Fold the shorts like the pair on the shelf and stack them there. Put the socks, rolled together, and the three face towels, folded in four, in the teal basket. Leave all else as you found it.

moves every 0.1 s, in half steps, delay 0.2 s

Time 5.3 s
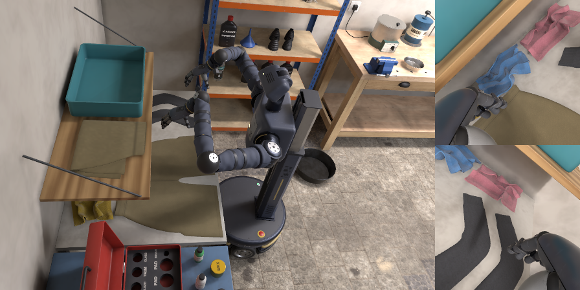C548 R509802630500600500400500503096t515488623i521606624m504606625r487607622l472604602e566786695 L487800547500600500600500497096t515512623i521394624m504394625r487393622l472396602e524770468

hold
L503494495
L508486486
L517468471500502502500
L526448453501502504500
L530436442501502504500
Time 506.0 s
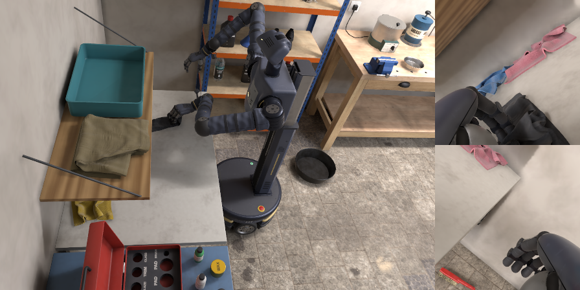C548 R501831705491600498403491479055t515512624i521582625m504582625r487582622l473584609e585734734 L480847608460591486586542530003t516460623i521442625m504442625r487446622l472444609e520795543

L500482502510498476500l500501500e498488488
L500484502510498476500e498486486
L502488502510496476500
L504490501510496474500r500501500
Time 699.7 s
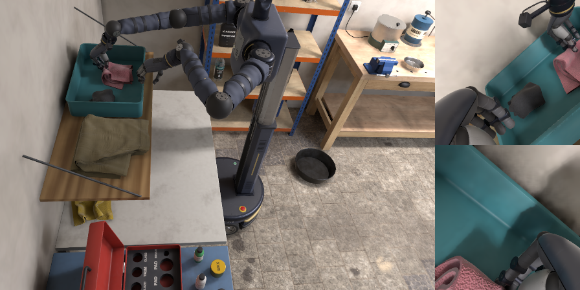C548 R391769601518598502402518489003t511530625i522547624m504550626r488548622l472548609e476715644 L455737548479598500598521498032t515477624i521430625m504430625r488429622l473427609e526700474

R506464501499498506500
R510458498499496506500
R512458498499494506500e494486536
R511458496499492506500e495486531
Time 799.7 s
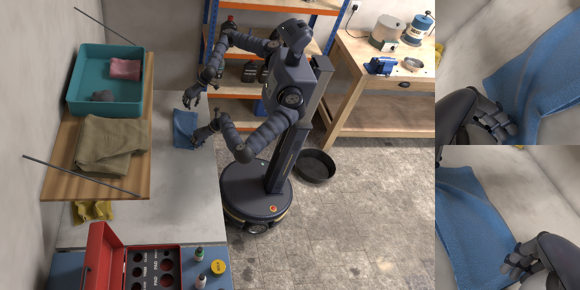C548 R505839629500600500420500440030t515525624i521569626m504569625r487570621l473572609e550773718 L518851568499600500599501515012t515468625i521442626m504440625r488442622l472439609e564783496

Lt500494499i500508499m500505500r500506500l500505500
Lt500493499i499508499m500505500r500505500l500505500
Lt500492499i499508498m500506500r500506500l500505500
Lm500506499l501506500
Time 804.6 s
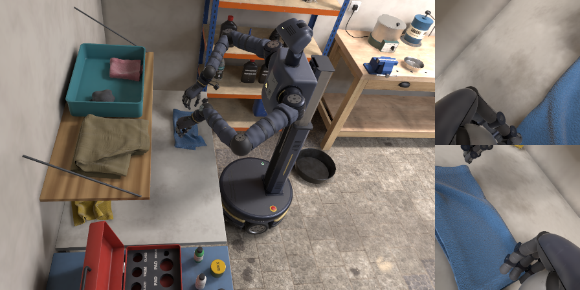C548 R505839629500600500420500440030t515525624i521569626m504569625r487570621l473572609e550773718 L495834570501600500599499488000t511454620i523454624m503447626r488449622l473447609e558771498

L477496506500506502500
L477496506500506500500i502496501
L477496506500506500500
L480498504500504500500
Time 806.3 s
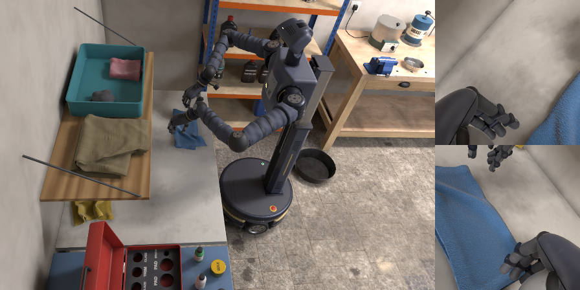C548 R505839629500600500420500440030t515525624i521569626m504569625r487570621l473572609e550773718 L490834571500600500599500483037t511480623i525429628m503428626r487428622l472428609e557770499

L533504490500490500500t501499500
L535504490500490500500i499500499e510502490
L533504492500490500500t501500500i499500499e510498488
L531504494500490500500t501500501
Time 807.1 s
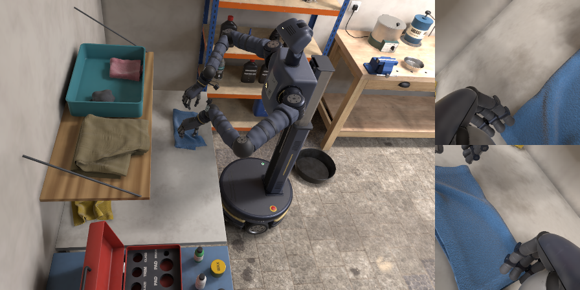C548 R505839629500600500420500440030t515525624i521569626m504569625r487570621l473572609e550773718 L504836569500600501600501496039t514480624i522426626m504426626r487426621l472424609e562772494

L532508498500494500500
L530508499500494500500
L530508499500494498500
L530510499500494498500
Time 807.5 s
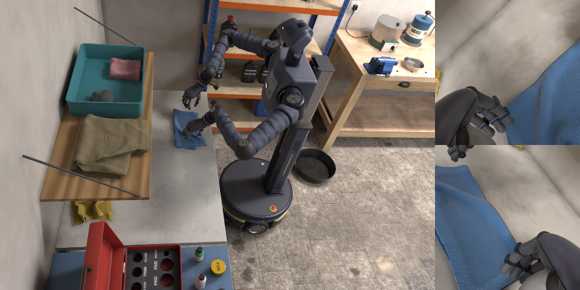C548 R505839629500600500420500440030t515525624i521569626m504569625r487570621l473572609e550773718 L511837568499600501600501502038t515480625i521426626m504427626r487426621l472424609e564774493

L530510497500494500500
L522506498498496500500e502500498
L514504499
L506502501500498500500
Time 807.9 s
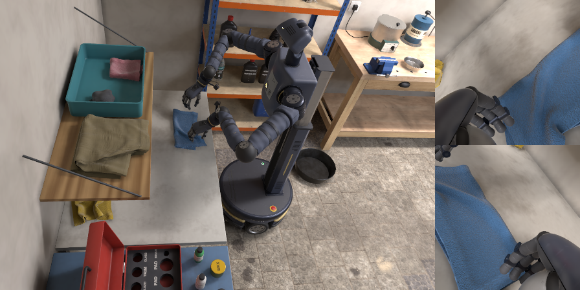C548 R505839629500600500420500440030t515525624i521569626m504569625r487570621l473572609e550773718 L517839567499600500600501506038t515480625i521426626m504427626r487426621l472424609e565776492

hold
hold
L500502502500496500500
L503508504500490500500
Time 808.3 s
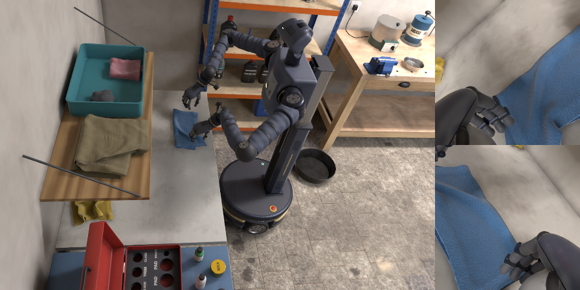C548 R505839629500600500420500440030t515525624i521569626m504569625r487570621l473572609e550773718 L517839568499600500600501507038t515480625i521426626m504427626r487426621l472424609e565776492

L507516507500484500500
L510522508498478502500
L508524509498482502500
L505522505500488500500
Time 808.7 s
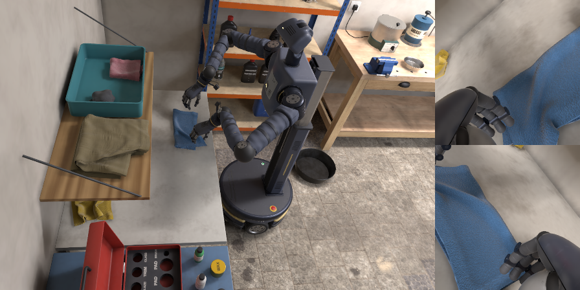C548 R505839629500600500420500440030t515525624i521569626m504569625r487570621l473572609e550773718 L519842569499600500598501518038t515480625i521426626m504427626r487426621l472424609e563780495

L502520502500494500500
L502520502
L502518502498500502500
L502516500
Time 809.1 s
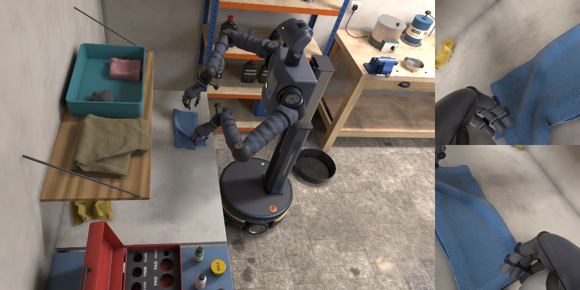C548 R505839629500600500420500440030t515525624i521569626m504569625r487570621l473572609e550773718 L519847570498600500597502524038t515480625i521426626m504427626r487426621l472424609e563783498

L502512500
L500508500
Le496496501
hold
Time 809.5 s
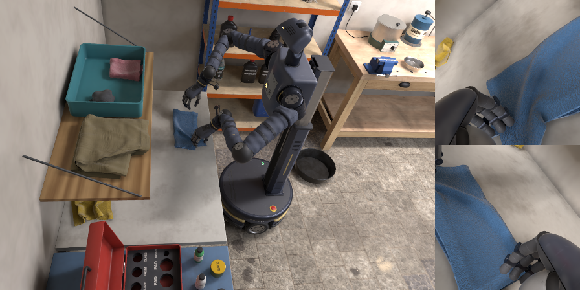C548 R505839629500600500420500440030t515525624i521569626m504569625r487570621l473572609e550773718 L519850570498600499597503523038t515480625i521426626m504427626r487426621l472424609e563785498

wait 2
Lm499499500
L500502500m499499499
L500504500
hold
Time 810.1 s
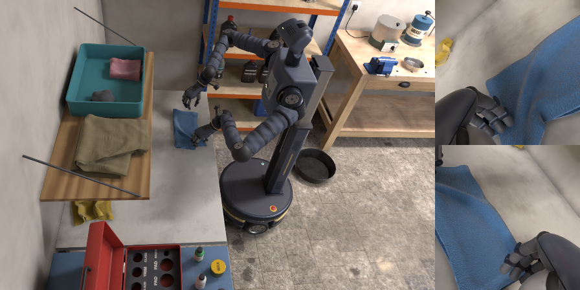C548 R505839629500600500420500440030t515525624i521569626m504569625r487570621l473572609e550773718 L519850570497600499597503523038t515480625i521426626m504427625r487426621l472424609e562784498

hold
L500504500
hold
Lm501500501
Li500501500
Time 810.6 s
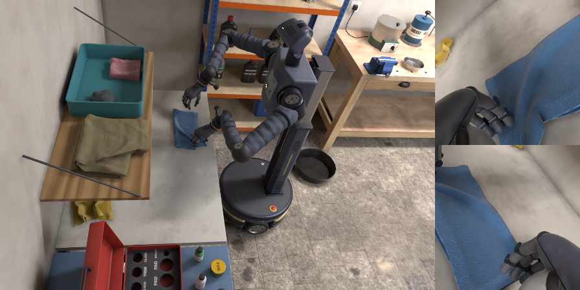C548 R505839629500600500420500440030t515525624i521569626m504569625r487570621l473572609e550773718 L519850570497600499597503523038t515480625i521427626m503427625r487426621l472424609e563785499

Li500501499
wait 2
Lt500495500i500504500m500505500r500505500l500506500
L498504498i500503501
L495504497t500494500i500503501m500505500r500505500l500506500
L495504497t500495500i500504500m500505500r500505500l500505500
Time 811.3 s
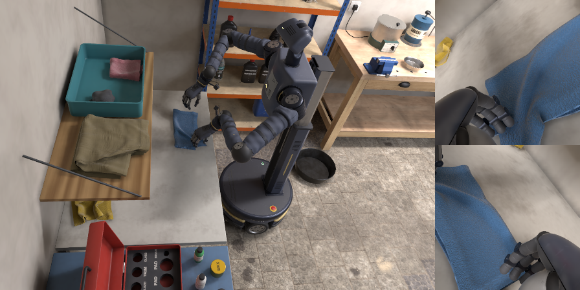C548 R505839629500600500420500440030t515525624i521569626m504569625r487570621l473572609e550773718 L519850570497600499597503523032t515476625i521429625m504430625r487429621l472429609e563785499

L495504497t500495500i500505500m500505500r500505500l500505500
L493504497t500495500i500505500m500505500r500505500l500505500
L493504497t500495500i500505500m500505500r500505500l501505500
L496504499t500495500i500505500m500505500r500505500l501505500
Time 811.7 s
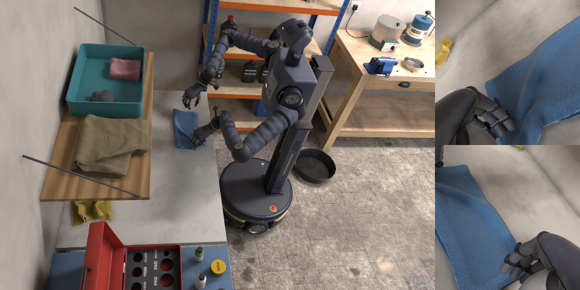C548 R505839629500600500420500440030t515525624i521569626m504569625r487570621l473572609e550773718 L518850569497600499597503523020t515471625i521435625m504436625r487435621l472435609e563785498

L496504499t500495500i500505500m500504500r500505500l500504500
L496504499t500495500i500505500m500505500r500505500l500504500
L496504499t500494500i500505500m500504500r500505500l500504500
L496504499t500494499i500505500m500504500r500505500l500504500
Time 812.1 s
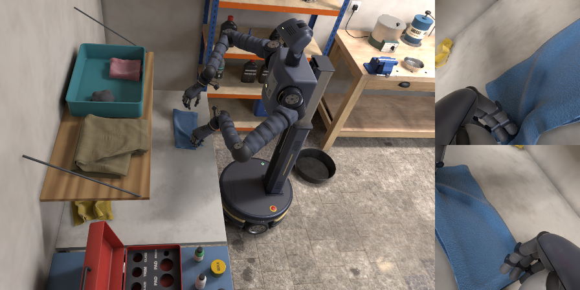C548 R505839629500600500420500440030t515525624i521569626m504569625r487570621l473572609e550773718 L516850569497600499597503523010t515466625i521440625m504441625r487441621l472440609e562784499

L496506499t500493499i500506500m500505500r500505500l500504500
Lt500495499i500506500m500505500r500505500l500504500
L500504498t500496499i500507499m500505500r500505500l500505500
Li500508498m500506499r500505500l500505500
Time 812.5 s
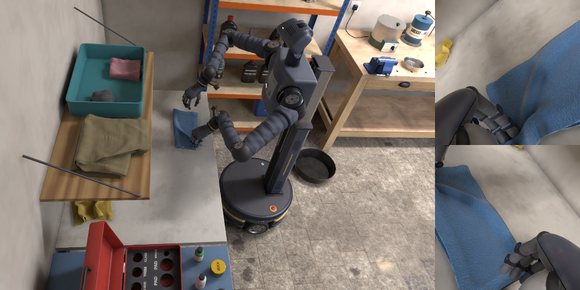C548 R505839629500600500420500440030t515525624i521569626m504569625r487570621l473572609e550773718 L515850569497600499597503523005t515466626i521445626m504445626r487448622l472446609e562784499

Li500503499m500507499r500504500l500505500
L502506500m500507499
Lt500490498i499504499m500502499
Lt501481494i499509497m500503497
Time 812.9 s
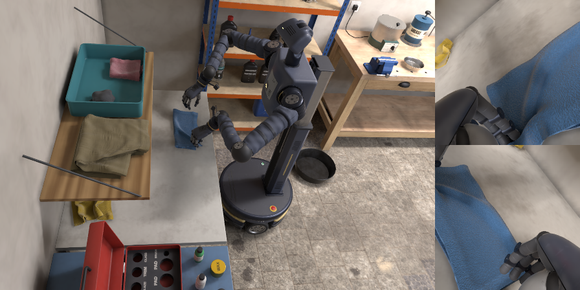C548 R505839629500600500420500440030t515525624i521569626m504569625r487570621l473572609e550773718 L515850569497600499597503523004t515467626i521447626m504449626r487452622l472451609e562784498

Lt502473491i499513495m500505496
Lt503471489i499515494m501507496
Lm501507497
hold
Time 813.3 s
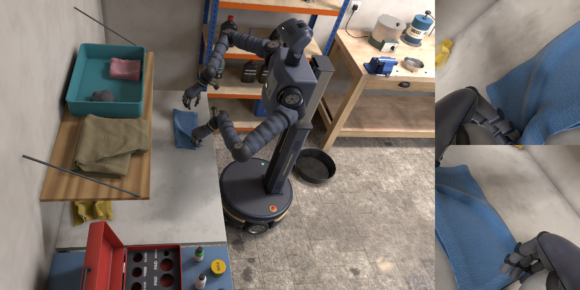C548 R505839629500600500420500440030t515525624i521569626m504569625r487570621l473572609e550773718 L515850569497600499597503523001t516464626i522448626m504448626r487453622l472451609e562784499

L498500500
L498498500
L496494501502502498500
L494484499502506498500
L491478497502506498500
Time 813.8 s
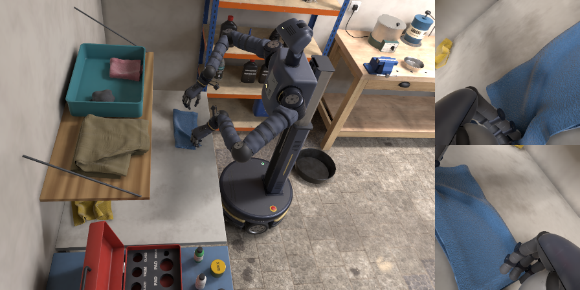C548 R505839629500600500420500440030t515525624i521569626m504569625r487570621l473572609e550773718 L515850569498600500597502523001t516464626i523448626m504448626r487453622l472451609e562784498

L490476500502506498500
L488478500500508498500
L488480500500508498500
L488482500500508498500
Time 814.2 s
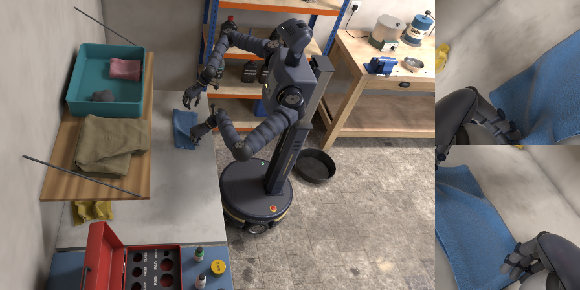C548 R505839629500600500420500440030t515525624i521569626m504569625r487570621l473572609e550773718 L513845569500600500598500518000t516464626i523448626m504449626r487453622l472451609e562781497

L486482501500508500500
L484482499500508500500
L482484501500510500500
L480484502500510500500
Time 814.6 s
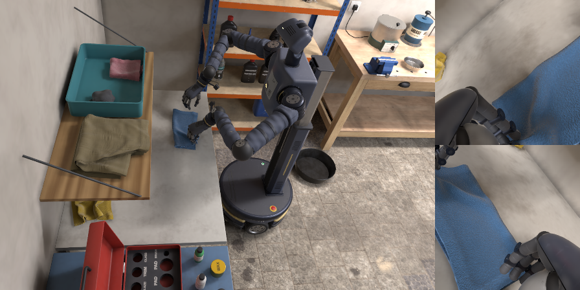C548 R505839629500600500420500440030t515525624i521569626m504569625r487570621l473572609e550773718 L510841569500600500599500512000t516464626i523448626m504449626r487453622l472451609e562778496

L480486502502510500500
L480486502500510500500e496484499
L478486502500510500500e494480499
L478488502500510500500
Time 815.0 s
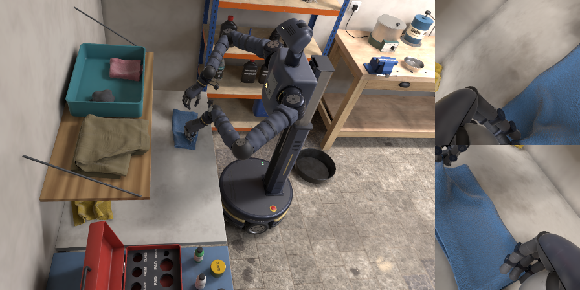C548 R505839629500600500420500440030t515525624i521569626m504569625r487570621l473572609e550773718 L506838569501600500600499504000t516464626i523448626m504449625r487453622l472451609e561775496

L478490502500510500500
L478490502500510502500
L478490502500510500500
L478492500500508500500
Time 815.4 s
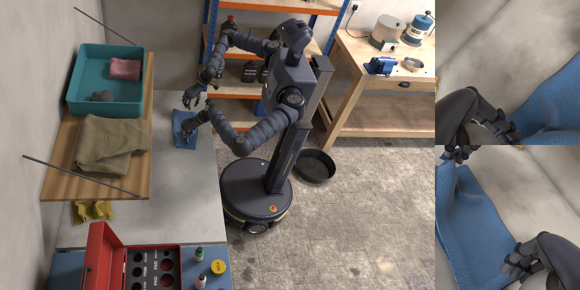C548 R505839629500600500420500440030t515525624i521569626m504569625r487570621l473572609e550773718 L501836569500600500600500497000t517464626i523448626m504449625r487453622l472451609e560773496

L478492502500508500500
L478492502500508500500
L478492504502508500500
L478494504500508500500
